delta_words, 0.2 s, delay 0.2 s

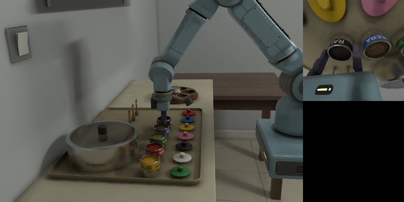R 24 417 1045, -1 100 0, -7 0 -100, 63. Base. Camera 457, -2 30 95, 100 5 0

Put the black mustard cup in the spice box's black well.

R tipaway 0 close 41 B500500500
